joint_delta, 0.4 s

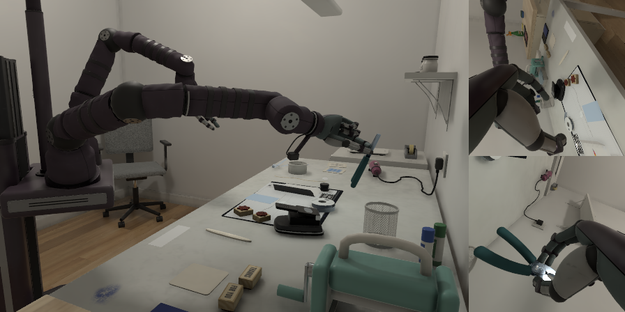R joints 60 54 67 66 -51 13 -97, 818 -625 238, 76 -55 -34, 59 81 -1, 23, tips 15 23 139, 23 59 140, 6 63 140, -9 37 58, -23 36 52. L joints -26 21 3 104 42 34 -140, 551 -101 253, 62 -35 -71, 49 87 0, 41, tips 15 -2 139, 15 -81 141, 7 -35 79, -9 -32 70, -22 -32 62. Torso joints 448. Camera 192 -1363 398, 32 93 -19, 94 -33 1

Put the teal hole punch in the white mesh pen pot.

R482650692339440563278485t502525492i498488495m499487495r500500500l500500500 L500499500501500500500501t500500500i500500500m500500500r500500499l500500500
